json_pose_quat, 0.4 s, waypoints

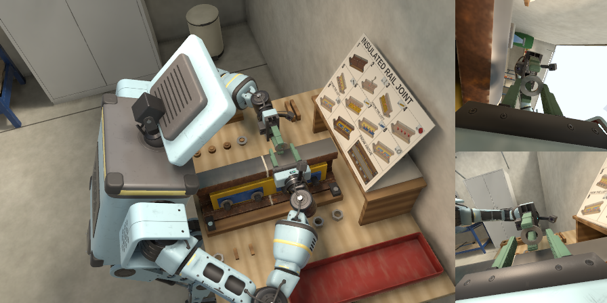R 479 -7 258, -1 100 1, 100 1 0, 60. L 477 9 260, 2 -100 0, 1 0 100, 40. Base. Camera 252 -766 1316, 4 61 -79, 97 -22 -12
{"right": {"position": [0.479, -0.007, 0.258], "rotation": [0.504, -0.497, -0.499, -0.499], "gripper": 0.060}, "left": {"position": [0.477, 0.009, 0.260], "rotation": [0.707, 0.707, 0.010, 0.000], "gripper": 0.040}, "base": [0.000, 0.000, 0.000]}

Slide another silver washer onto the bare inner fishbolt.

{"right": {"position": [0.479, 0.001, 0.258], "rotation": [0.502, -0.501, -0.496, -0.502]}, "left": {"position": [0.478, 0.009, 0.261], "rotation": [0.704, 0.710, 0.009, 0.002], "gripper": 0.029}, "base": [-0.001, 0.000, 0.000]}
